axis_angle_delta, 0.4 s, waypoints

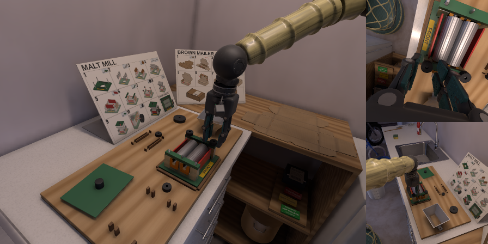R 662 -196 1026, 0 0 -100, 100 -3 0, 36. Base. Camera 519 312 1363, 40 -77 -50, -86 -50 9

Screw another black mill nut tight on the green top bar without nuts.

position: 0.8 2.7 3.8; rotation: 0.01 0.00 1.00 30.0
base: 0.0 0.0 0.0
